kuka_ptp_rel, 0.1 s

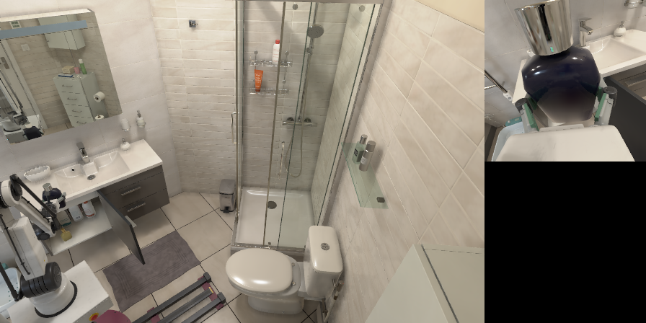R joints 23 18 160 0 15 0, 601 -243 998, 89 -38 -25, -39 -92 0, 102. Torso joints 249. Base. Camera -1143 -124 2299, 54 -57 -62, -72 -69 1

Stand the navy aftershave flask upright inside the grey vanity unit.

PTP_REL {A1 0.00, A2 -0.14, A3 -0.02, A4 0.00, A5 -0.05, A6 0.00}
GRIP(90.9)
SET_base({forward -0.5, left 0.6, turn_left 0.15})
